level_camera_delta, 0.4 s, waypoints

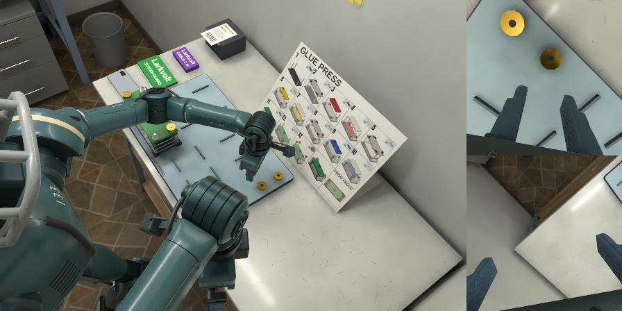R -4 618 195, 0 100 0, -7 0 100, 110. L 96 974 586, 0 100 0, -44 0 -90, 38. Base. Camera 1054, 3 84 55, 100 -4 0

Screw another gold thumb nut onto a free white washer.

R500500500 L528506484500470499500 B500500500
